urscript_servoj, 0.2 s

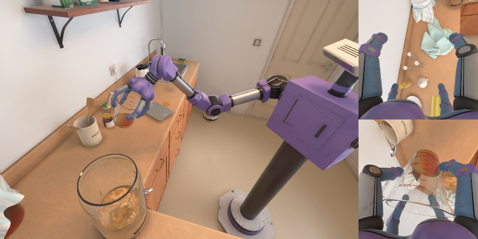R joints 66 16 69 50 -111 -64, 868 -408 1276, 71 -1 -71, -4 100 -5, 102, tips 0 -64 178, 81 1 179, 1 57 178, -55 0 177. L joints 55 97 84 -127 135 -134, 410 667 1495, 64 -14 -75, 5 -97 23, 195, tips 0 110 179, 110 0 179, 0 -110 179, -110 0 179. Camera 923 266 1750, -35 -68 -64, -90 42 5
servoj([1.1530, 0.2756, 1.2102, 0.8767, -1.9334, -1.1090]) # right
rq_move(122) # right
set_thumb([0.000, -0.064, 0.178]) # right
set_index([0.081, 0.001, 0.179]) # right
set_middle([0.001, 0.057, 0.178]) # right
set_ring([-0.055, 0.000, 0.177]) # right
servoj([0.9669, 1.6864, 1.4591, -2.2160, 2.3555, -2.3327]) # left
rq_move(0) # left
set_thumb([0.000, 0.110, 0.179]) # left
set_index([0.110, 0.000, 0.179]) # left
set_middle([0.000, -0.110, 0.179]) # left
set_ring([-0.110, 0.000, 0.179]) # left

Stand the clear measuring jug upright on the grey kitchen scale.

servoj([1.1430, 0.3811, 1.2091, 1.0801, -2.0714, -1.0174]) # right
rq_move(141) # right
set_thumb([0.000, -0.028, 0.167]) # right
set_index([0.025, 0.000, 0.166]) # right
set_middle([0.000, 0.009, 0.157]) # right
set_ring([-0.009, 0.000, 0.157]) # right
servoj([0.9674, 1.6867, 1.4605, -2.2193, 2.3585, -2.3339]) # left
